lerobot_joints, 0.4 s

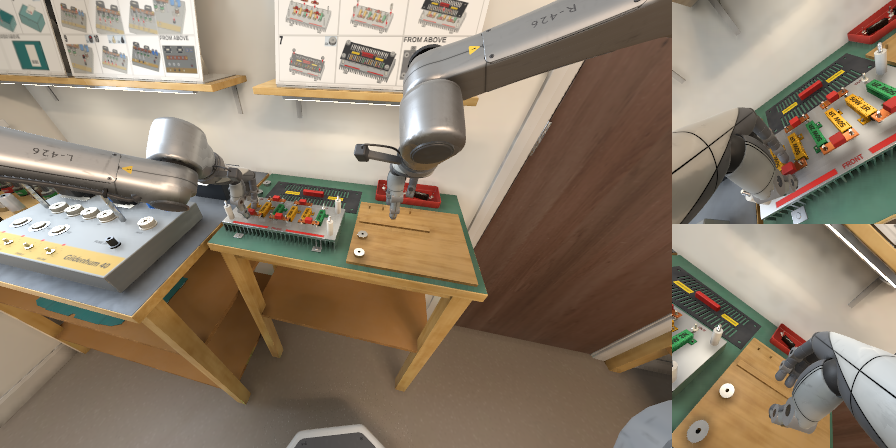R joints 132 64 -116 120 -96 66 -82, 533 -168 123, 0 0 -100, 95 -31 0, 32, tips 15 27 134, 26 75 135, 7 75 135, -11 44 71. L joints 112 70 -115 127 60 -44 79, 624 179 70, 0 0 -100, -96 27 0, 9, tips 16 -33 134, 17 -70 135, 7 -46 73, -11 -44 67. Torso joints 564. Base. Head -5 41. Camera 139 -7 421, 75 -6 -65, -8 -100 0
{"right_j1.pos": 131.8, "right_j2.pos": 63.6, "right_j3.pos": -116.5, "right_j4.pos": 120.0, "right_j5.pos": -96.2, "right_j6.pos": 65.7, "right_j7.pos": -81.9, "right_grip.pos": 31, "right_thumb_x.pos": 14.7, "right_thumb_y.pos": 26.8, "right_thumb_z.pos": 133.9, "right_index_x.pos": 25.8, "right_index_y.pos": 74.9, "right_index_z.pos": 135.3, "right_middle_x.pos": 6.9, "right_middle_y.pos": 74.6, "right_middle_z.pos": 135.2, "right_ring_x.pos": -10.7, "right_ring_y.pos": 43.6, "right_ring_z.pos": 71.4, "left_j1.pos": 111.9, "left_j2.pos": 70.4, "left_j3.pos": -115.1, "left_j4.pos": 127.0, "left_j5.pos": 59.6, "left_j6.pos": -44.3, "left_j7.pos": 79.5, "left_grip.pos": 8, "left_thumb_x.pos": 15.6, "left_thumb_y.pos": -32.8, "left_thumb_z.pos": 134.5, "left_index_x.pos": 16.6, "left_index_y.pos": -69.8, "left_index_z.pos": 135.3, "left_middle_x.pos": 7.1, "left_middle_y.pos": -45.7, "left_middle_z.pos": 73.3, "left_ring_x.pos": -10.7, "left_ring_y.pos": -43.7, "left_ring_z.pos": 67.4, "t1.pos": 563.8, "forward.pos": 0.0, "left.pos": 0.0, "turn_left.pos": 0.0, "pan.pos": -4.7, "tilt.pos": 40.6}

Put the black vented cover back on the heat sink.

{"right_j1.pos": 131.8, "right_j2.pos": 63.6, "right_j3.pos": -116.5, "right_j4.pos": 120.1, "right_j5.pos": -96.2, "right_j6.pos": 65.7, "right_j7.pos": -81.9, "right_grip.pos": 31, "right_thumb_x.pos": 14.5, "right_thumb_y.pos": 26.7, "right_thumb_z.pos": 133.9, "right_index_x.pos": 25.8, "right_index_y.pos": 74.9, "right_index_z.pos": 135.3, "right_middle_x.pos": 6.9, "right_middle_y.pos": 75.2, "right_middle_z.pos": 135.2, "right_ring_x.pos": -10.7, "right_ring_y.pos": 43.6, "right_ring_z.pos": 71.5, "left_j1.pos": 115.3, "left_j2.pos": 71.2, "left_j3.pos": -114.8, "left_j4.pos": 126.6, "left_j5.pos": 65.5, "left_j6.pos": -44.2, "left_j7.pos": 74.9, "left_grip.pos": 9, "left_thumb_x.pos": 15.2, "left_thumb_y.pos": -32.6, "left_thumb_z.pos": 134.5, "left_index_x.pos": 16.2, "left_index_y.pos": -69.3, "left_index_z.pos": 135.3, "left_middle_x.pos": 7.2, "left_middle_y.pos": -46.7, "left_middle_z.pos": 78.4, "left_ring_x.pos": -10.7, "left_ring_y.pos": -43.6, "left_ring_z.pos": 71.1, "t1.pos": 564.0, "forward.pos": 0.0, "left.pos": 0.1, "turn_left.pos": 0.0, "pan.pos": -4.7, "tilt.pos": 40.6}
